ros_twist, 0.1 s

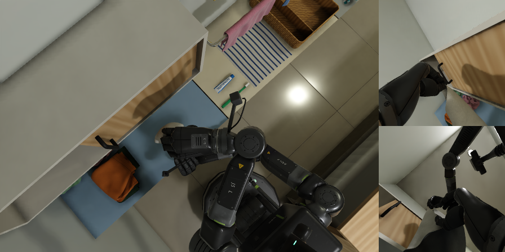R 531 67 300, 59 -10 80, -79 13 60, 26, tips 15 28 124, 21 68 126, 4 69 125, -13 70 121, -28 72 109. L 585 34 513, 48 35 -80, -46 -68 -57, 0, tips 14 -48 123, 21 -53 127, 3 -46 125, -13 -47 121, -27 -49 109. Base. Camera 501 34 1179, 9 -8 -99, -67 -74 0

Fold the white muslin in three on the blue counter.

right_twist: {linear: {x: 0.002, y: -0.003, z: 0.026}, angular: {x: 0.00, y: 0.00, z: 0.00}}
right_gripper: {position: 0.030}
right_thumb: {thumb_x: 0.000, thumb_y: 0.000, thumb_z: 0.000}
right_index: {index_x: 0.000, index_y: 0.000, index_z: 0.000}
right_middle: {middle_x: 0.000, middle_y: 0.000, middle_z: 0.000}
right_ring: {ring_x: 0.000, ring_y: 0.000, ring_z: 0.000}
right_little: {little_x: 0.000, little_y: 0.000, little_z: 0.000}
left_twist: {linear: {x: 0.000, y: 0.000, z: 0.000}, angular: {x: 0.00, y: 0.00, z: 0.00}}
left_gripper: {position: 0.001}
left_thumb: {thumb_x: 0.000, thumb_y: 0.000, thumb_z: 0.000}
left_index: {index_x: 0.000, index_y: 0.000, index_z: 0.000}
left_middle: {middle_x: 0.000, middle_y: 0.000, middle_z: 0.000}
left_ring: {ring_x: 0.000, ring_y: 0.000, ring_z: 0.000}
left_little: {little_x: 0.000, little_y: 0.000, little_z: 0.000}
cmd_vel: {linear: {x: 0.000, y: 0.000}, angular: {z: 0.00}}
